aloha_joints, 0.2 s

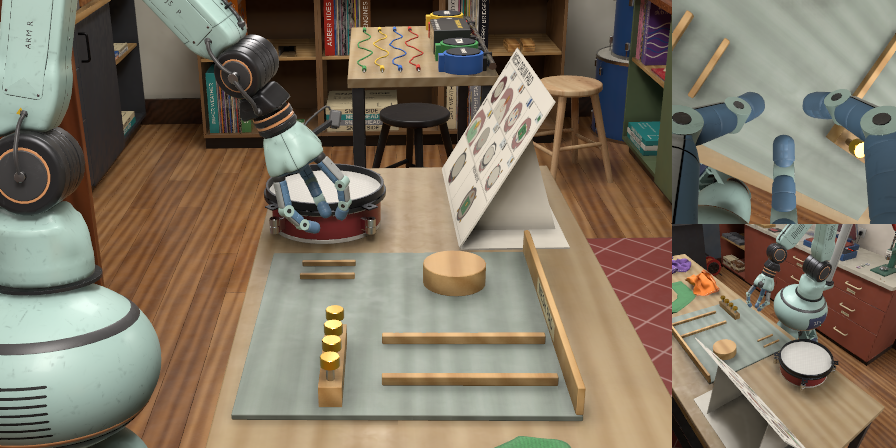R joints 88 3 135 26 19 63, 1 -419 1003, 1 -42 -91, -99 -13 5, 33, tips 0 -25 147, 21 12 146, -22 12 147. Torso joints 249. Base. Camera -1341 -509 1538, 92 5 -38, 4 -100 -3
[1.544, 0.046, 2.360, 0.448, 0.330, 1.099, 0.24, 0.000, -0.025, 0.147, 0.021, 0.012, 0.146, -0.022, 0.012, 0.147, 0.249, 0.000, 0.000, 0.000]

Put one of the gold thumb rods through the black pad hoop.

[1.665, 0.127, 2.265, 0.321, 0.457, 1.180, 0.23, 0.000, -0.025, 0.147, 0.021, 0.012, 0.146, -0.021, 0.012, 0.147, 0.249, 0.000, 0.000, 0.000]
